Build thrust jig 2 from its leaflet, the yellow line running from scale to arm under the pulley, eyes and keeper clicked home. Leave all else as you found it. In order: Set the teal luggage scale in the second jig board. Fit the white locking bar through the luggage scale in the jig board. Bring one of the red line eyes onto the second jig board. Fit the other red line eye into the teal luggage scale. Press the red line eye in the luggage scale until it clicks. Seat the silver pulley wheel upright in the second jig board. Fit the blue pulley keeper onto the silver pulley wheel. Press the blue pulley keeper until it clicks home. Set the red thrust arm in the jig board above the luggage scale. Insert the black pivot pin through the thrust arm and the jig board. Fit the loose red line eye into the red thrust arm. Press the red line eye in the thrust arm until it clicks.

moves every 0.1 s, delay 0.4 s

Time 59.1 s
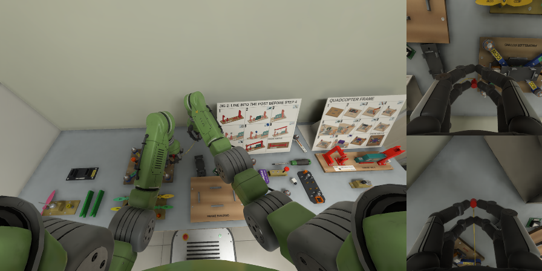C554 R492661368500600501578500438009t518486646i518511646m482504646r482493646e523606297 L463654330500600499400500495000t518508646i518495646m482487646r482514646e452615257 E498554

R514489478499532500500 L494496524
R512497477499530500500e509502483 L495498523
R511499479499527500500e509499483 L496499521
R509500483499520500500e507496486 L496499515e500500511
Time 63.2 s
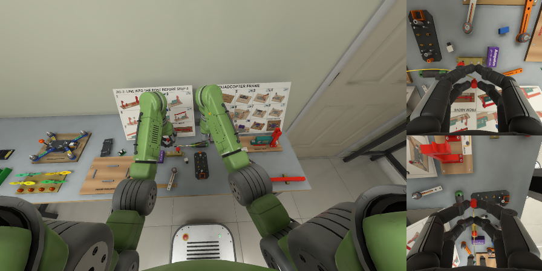C554 R504645351500600500503500400009t518486646i518511646m482504646r482493646e528605283 L455651348500600500400500496000t518508646i518495646m482487646r482514646e447611275 E498554

B487448500
B488452500
B489456500
B491460500
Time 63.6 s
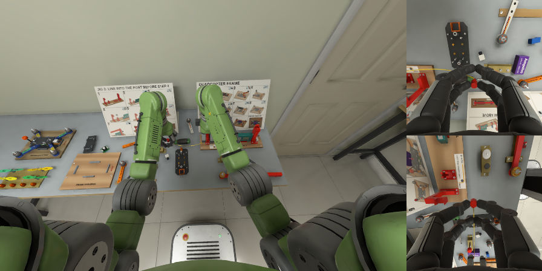C554 R504645351500600500503500400009t518486646i518511646m482504646r482493646e532605282 L455651348500600500400500496000t518508646i518495646m482487646r482514646e451611275 E498554

B492465500
B492470500
B493475500
B495481500
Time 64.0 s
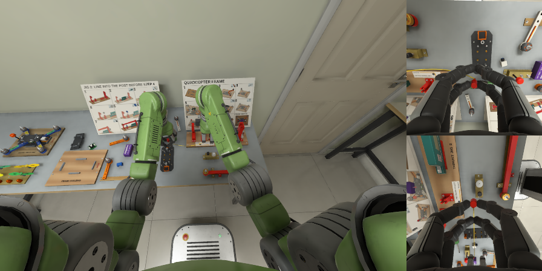C554 R504645351500600500503500400009t518486646i518511646m482504646r482493646e531605282 L455650349500600500400500496000t518508646i518495646m482487646r482514646e450611275 E498554

B497486500
B498492500
hold
hold
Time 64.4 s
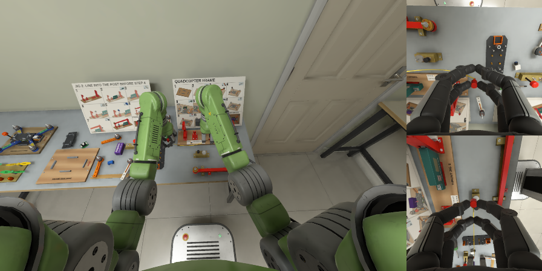C554 R504645351500600500503500400009t518486646i518511646m482504646r482493646e531605282 L454650349500600500400500496000t518508646i518495646m482487646r482514646e450611275 E498554

hold
hold
hold
hold
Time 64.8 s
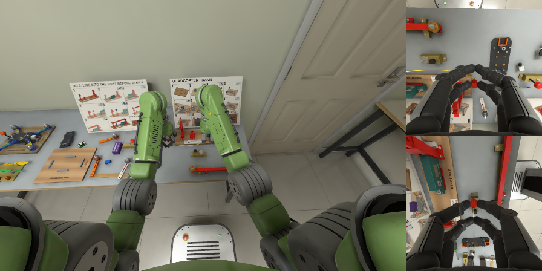C554 R504646351500600500503500400009t518486646i518511646m482504646r482493646e531605282 L455651349500600500400500496000t518508646i518495646m482487646r482514646e450611275 E498554

hold
hold
hold
R499501505 L499504504
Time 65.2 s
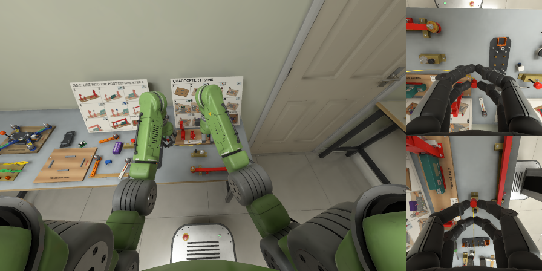C554 R504645351500600500503500400009t518486646i518511646m482504646r482493646e532605282 L455651348500600500400500496000t518508646i518495646m482487646r482514646e451611275 E498554

R499503512 L498510510
R499506521500499500500 L496517519
R498507528 L494522525
R498507532500499500500 L494523528500499500500
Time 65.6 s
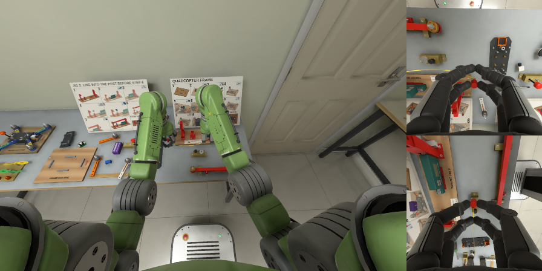C554 R504646351500600500503500400009t518486646i518511646m482504646r482493646e532605282 L455651349500600500400500496000t518508646i518495646m482487646r482514646e451611275 E498554

R497507532 L494521528
R498505528501499500500 L496514526
R499502525 L497508524
R500500524 L498504524502500501500
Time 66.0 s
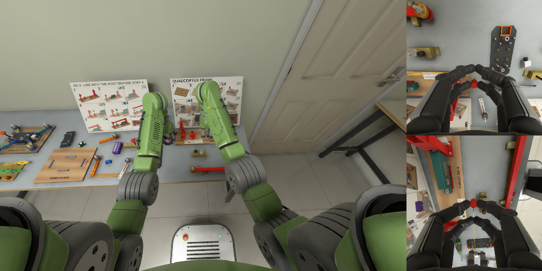C554 R503648361500600499504499400009t518486646i518511646m482504646r482493646e530605289 L453659357500600499400500496000t518508646i518495646m482487646r482514646e451613281 E498554

R500500523 L498502523
R500501520 L499501520
R500501515 L499501515
R500499507 L499500508
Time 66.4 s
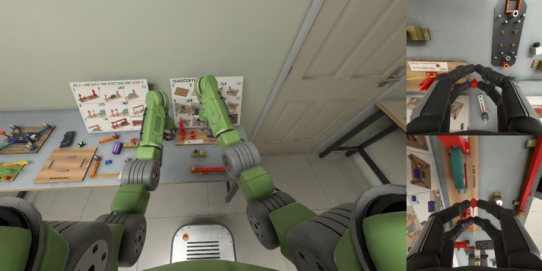C554 R502650374500600499505499400009t518486646i518511646m482504646r482493646e527600302 L451665370500600499400500496000t518508646i518495646m482487646r482514646e450613293 E498554

hold
hold
R501499498
hold
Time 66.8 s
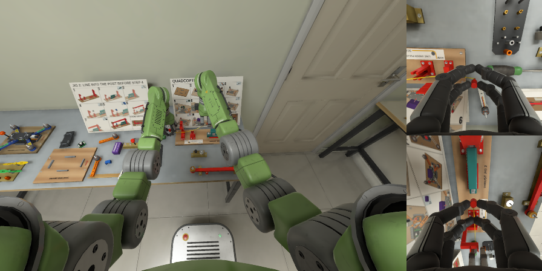C554 R502651381500600499505499400009t518486646i518511646m482504646r482493646e526597307 L451666376500600499400500496000t518508646i518495646m482487646r482514646e450610298 E498554

hold
hold
hold
hold
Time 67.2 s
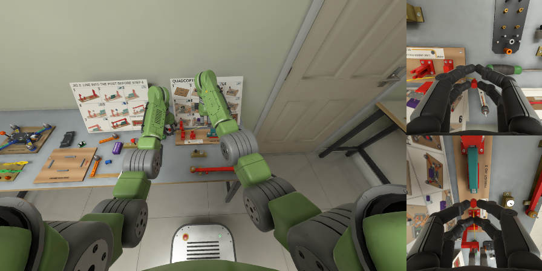C554 R502651381500600500505500400009t518486646i518511646m482504646r482493646e526597308 L450666377500600500400500496000t518508646i518495646m482487646r482514646e450610299 E498554

hold
R501499498
L501499498
R502499498
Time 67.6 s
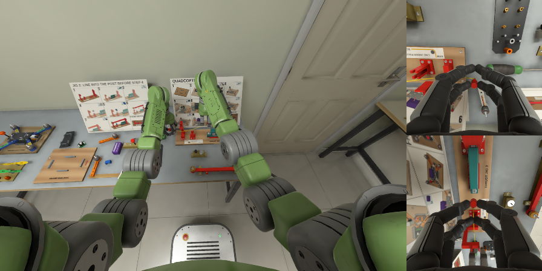C554 R502651381500600500505500400009t518486646i518511646m482504646r482493646e526597308 L450666377500600500400500496000t518508646i518495646m482487646r482514646e450610299 E498554

hold
hold
hold
R501506498e500507501 L499499499e499504503
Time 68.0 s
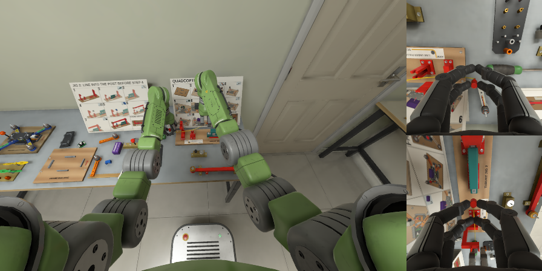C554 R502651381500600500505500400009t518486646i518511646m482504646r482493646e526597308 L451666376500600500400500496000t518508646i518495646m482487646r482514646e450610299 E498554

R501513498 L498500498
R502516498 L498501498500499499500
R501512500 L499501499
R501514498 L499504499
R501512498 L499504499
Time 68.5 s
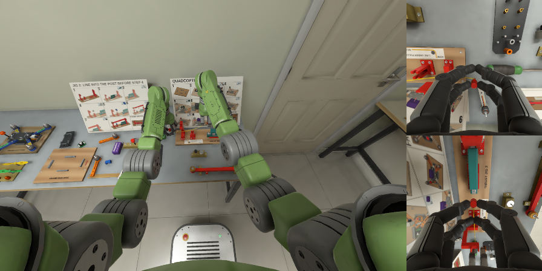C554 R502651381500600500505500400009t518486646i518511646m482504646r482493646e527597307 L450665377500600500400500496000t518508646i518495646m482487646r482514646e450610299 E498554

R501513498 L499504498
R500512499 L500503498
R500512499 L502503499
R501511499 L504502499
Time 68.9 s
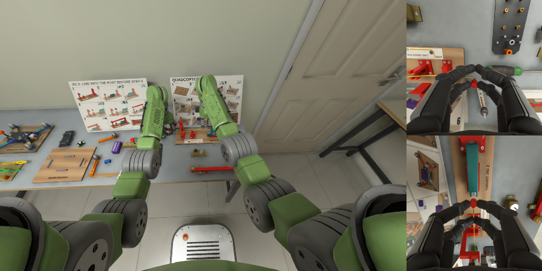C554 R503657381500600500505500400009t518486646i518511646m482504646r482493646e527601307 L450665376501600500400501495000t518508646i518495646m482487646r482514646e449610299 E498554

R501512498 L505501499
R501511499 L506500499
hold
hold
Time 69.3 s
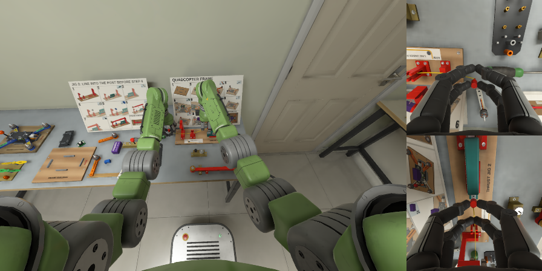C554 R503662381500600500505500400009t518486646i518511646m482504646r482493646e527602307 L449667376501600500400501495000t518508646i518495646m482487646r482514646e449611299 E498554

hold
hold
hold
R501500498
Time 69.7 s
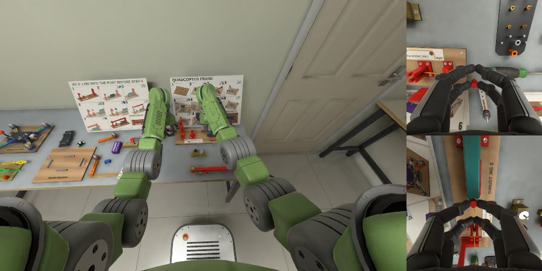C554 R503666381500600500505500400009t518486646i518511646m482504646r482493646e527604307 L451668376501600500400501495000t518508646i518495646m482487646r482514646e450611299 E498554

hold
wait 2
L502500489
L504500479
L510502468500501501500
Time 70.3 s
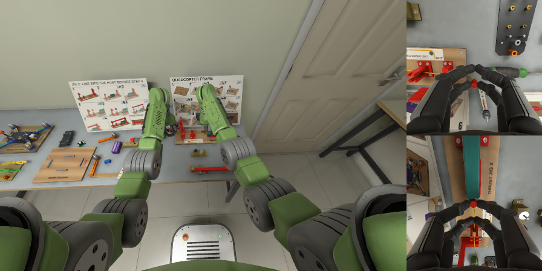C554 R503667381500600500505500400009t518486646i518511646m482504646r482493646e527604307 L451668376501600500400501495000t518508646i518495646m482487646r482514646e450611299 E498554

L517504465
L524509476
L527513491
L520517501
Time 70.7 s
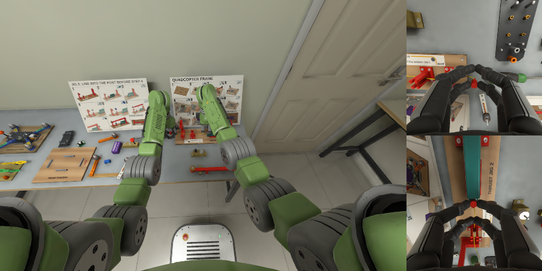C554 R503667381500600500505500400009t518486646i518511646m482504646r482493646e527604307 L452668371501600500400501495000t518508646i518495646m482487646r482514646e450613295 E498554

L510518504
L503514502
L501509499
hold
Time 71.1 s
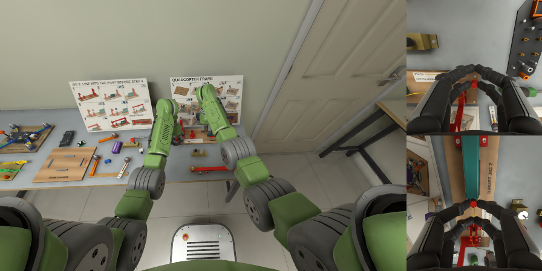C554 R503667381500600500505500400009t518486646i518511646m482504646r482493646e527604307 L462673364500600500400500496000t518508646i518495646m482487646r482514646e454620288 E498554

L500501498
hold
hold
R500501499 Li500503499m500504499r500496499
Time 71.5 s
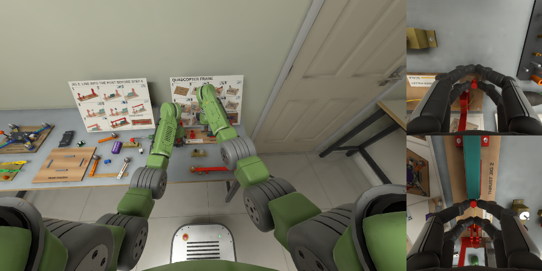C554 R503667381500600500505500400009t518486646i518511646m482504646r482493646e527604307 L463678365500600500400500496000t518508646i518495646m482487646r482513646e455621288 E498554

R500503499501501501500 Lt500501500i500499500m500502500r500498500
R500503499 Lt500507500i500491500m500497500r500503500
R501502499500500500500 Lt500510501i500487501m500495501r500505501
R500501499 Lt500509501m500494500r500506501
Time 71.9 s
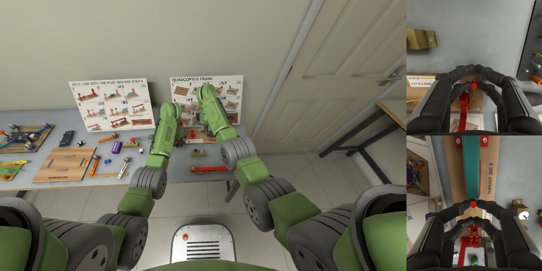C554 R503667381500600500505500400009t518486646i518511646m482504646r482493646e527604307 L463678365500600500400500496000t518508646i518495646m482487646r482513646e455621288 E498554

Lr500506501
R499501498 Lm500496500r500507502
R500501498 Lt500501500
R500502499 Lm500499500r500506502
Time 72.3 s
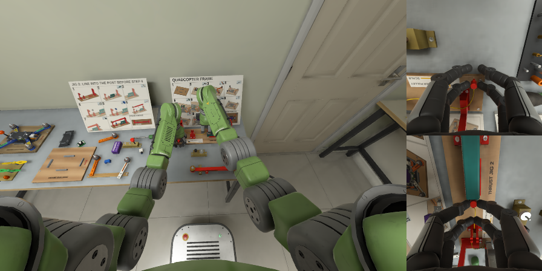C554 R503668381500600500504500400009t518486646i518511646m482504646r482493646e527605307 L463678365500600500400500496013t518515646i518486646m482484646r482514645e455621288 E498554

R501501499 Lm500501500r500507502
R501501499 Lm500501500
R501501499
Lr500506502
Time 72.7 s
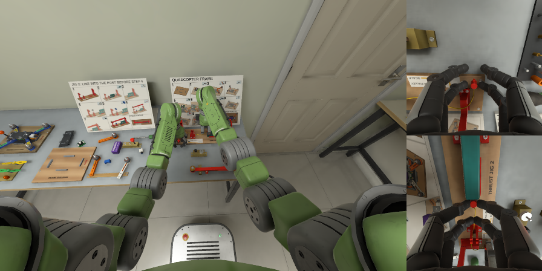C554 R502669381500600500504500400009t518487646i518511646m482504646r482493646e527605307 L463678365500600500400500496021t518519647i518482647m482480647r482517646e455621288 E498554

hold
Lr500503501
Lr500502501
Rt500507498i500490496m500490496r500510496 L500499499
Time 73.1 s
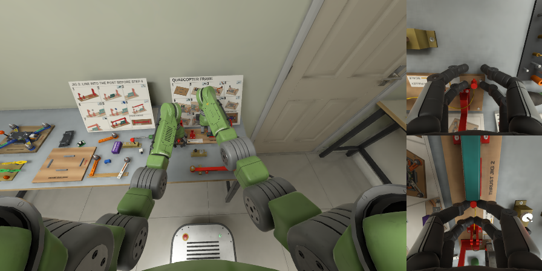C554 R502669381500600500504500400009t518487646i518511646m482504646r482493646e527605307 L463678365500600500400500496021t518519647i518482647m482481646r482520647e455621288 E498554

R500499498t500502500i500496499m500496499r500503499 L500494499
Rt500499500i500501500m500501500r500499500 L500488499r500501501
R501498498r500499500 L500480499r500499500
R501497499t500498499i500502499m500502499r500498499 L501476499r500497499
R501495499t500498500i500502500m500502500r500498500 L501478499
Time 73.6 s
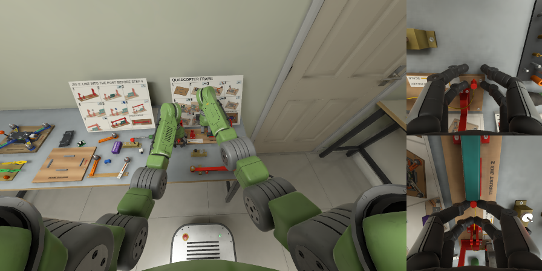C554 R502669381500600500504500400009t518486646i518511646m482504646r482493646e527605307 L463678365500600500400500496021t518519647i518482647m482481646r482521647e455621288 E498554

R500493499t500497500i500504500m500503500r500497500 L501484499
R500492499t500498500i500503500m500504500r500496500 L500491499
R500493500t500499500i500502500m500509500r500494500
Rt500502500
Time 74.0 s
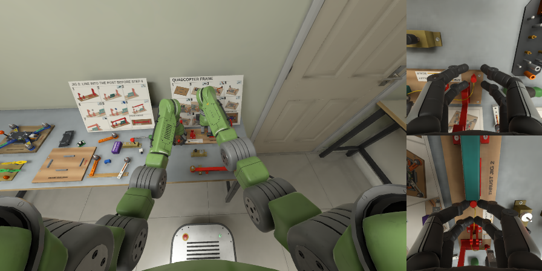C554 R503669381500600500504500400013t518484646i518513646m482506647r482491646e527605307 L463671365500600500400500496021t518519647i518482647m482481646r482521647e455619288 E498554

R501498499t500502500
Rt500501500m500503500
Rt500504500i500496500m500495500r500504500
Rt500504500m500495500
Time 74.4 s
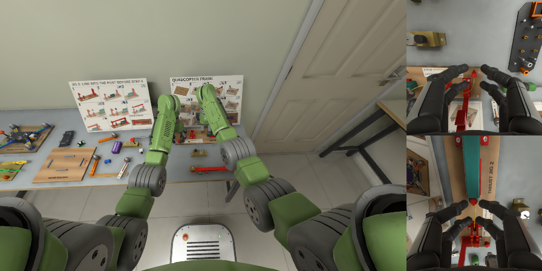C554 R502666381500600500504500400019t518482646i518516646m482510646r482487646e527604307 L463667365500600500400500496021t518519647i518482647m482481646r482519647e455617289 E498554

Rt500504500i500496500
Rt500505500i500496500m500495500r500505500
Ri500496500m500495500
Rt500504500i500496500m500495500r500504500
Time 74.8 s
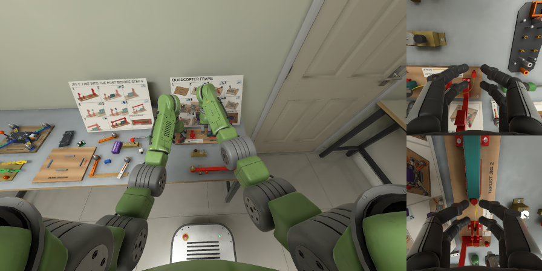C554 R503666381500600500504500400014t518485646i518515646m482514647r482485646e527604307 L463667365500600500400500496021t518519647i518482647m482481646r482519647e455617289 E498554

Rt500505500i500496500m500495500r500505500
Ri500496500r500505500
R501501498t500504500i500496500
R501504498t500504498i500494498m500493497r500507497
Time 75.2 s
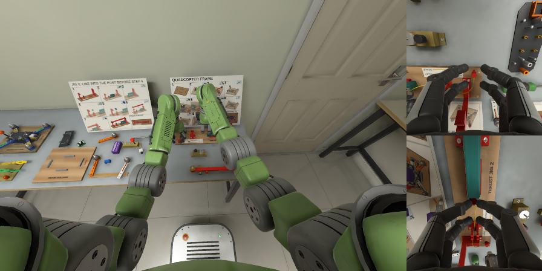C554 R503666381500600500504500400005t518490646i518511646m482509647r482490646e527604307 L463667365500600500400500496021t518519647i518482647m482481646r482519647e455617289 E498554

R501506497t500511494i500484492m500482491r500517491
R501508497t500506497i500490496m500489495r500510496
R501508498r500509496
R502507498i500491496
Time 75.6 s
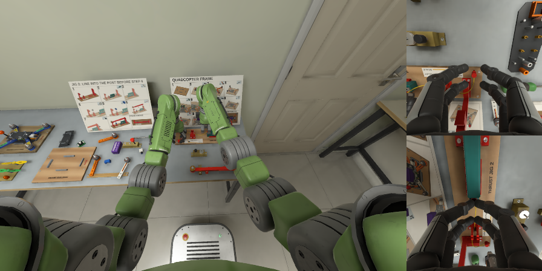C554 R503666381500600500504500400000t518494647i518508647m482507648r482493647e527604307 L463667365500600500400500496021t518519647i518482647m482481646r482519647e455617289 E498554

hold
hold
hold
hold
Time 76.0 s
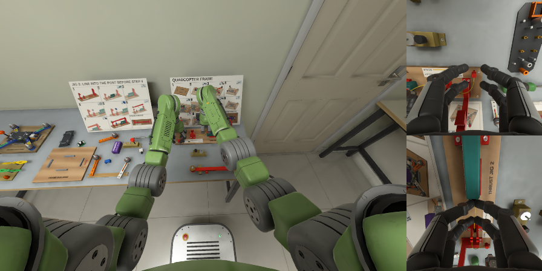C554 R503668381500600501504501400000t518494646i518507647m482505647r482494647e527605307 L463667365500600500400500496021t518519647i518482647m482481646r482519647e455617289 E498554

L501500500
hold
hold
hold
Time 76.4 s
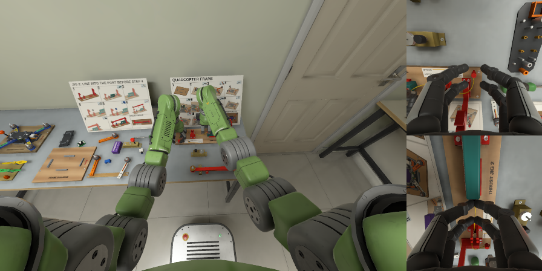C554 R503668381500600501504501400000t518494647i518507646m482505647r482494647e527605307 L463667365500600500400500496021t518519647i518482647m482481646r482519647e455617289 E498554

R501494498 L500489500
R501484498500501500500 L499479499
R500475498503505500500 L491472496501500500500
R499475495506510500500i500491496m500489495 L479473491502500501500
R498483491509517501500t500500499i500497498m500496497r500503497 L462482486503500502500
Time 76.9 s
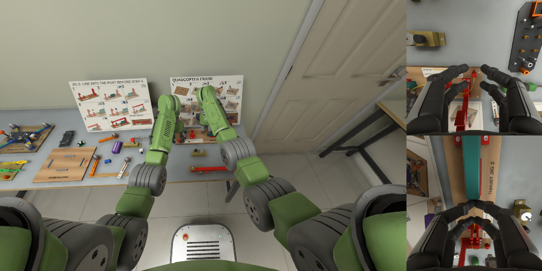C554 R503668381500600501504501400000t518494647i518507646m482505647r482494647e527605307 L463667365500600500400500496021t518519647i518482647m482481646r482519647e455616289 E498554

R497493488512523501500t500489500i500509500m500509499r500491499 L448493483504500502500
R497499488512527500500t500483501i500516501m500518500r500484500 L440499481505500502500e480507478
R497499489511529500500t500484501i500517501m500518501r500484501 L438500481505500503500e481507478
R497498489509529501500t500490500 L439500482505500503500e482506479
